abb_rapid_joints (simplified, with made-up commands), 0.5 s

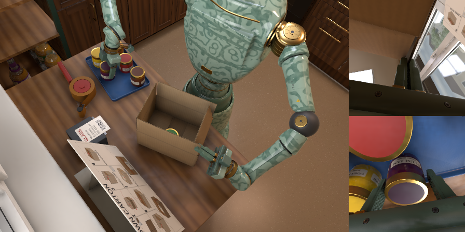R joints 100 73 -115 122 84 -80 103, 431 -362 53, 23 -11 -97, 39 92 -1, 73. L joints 84 45 -123 68 19 102 3, 551 204 183, 21 -88 43, 97 23 0, 2. Torso joints 292. Base. Camera 966 305 1054, -46 -24 -86, -59 80 9
T_ROB_R: MoveAbsJ [100.0,72.7,-114.8,122.4,83.7,-79.7,103.3], v10, fine, tool0;
T_ROB_R: g_MoveTo 73.1;
T_ROB_L: MoveAbsJ [84.0,44.7,-122.9,67.8,18.6,102.3,3.1], v10, fine, tool0;
T_ROB_L: g_MoveTo 2.4;
Set_torso [292.3];
Set_base [0.0,0.0,0.0];

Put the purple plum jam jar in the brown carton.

T_ROB_R: MoveAbsJ [99.9,72.9,-114.7,122.6,83.1,-79.5,103.5], v10, fine, tool0;
T_ROB_R: g_MoveTo 54.7;
T_ROB_L: MoveAbsJ [83.9,44.6,-122.8,67.6,18.4,102.7,3.0], v10, fine, tool0;
T_ROB_L: g_MoveTo 0.0;
Set_base [0.0,-0.1,0.0];
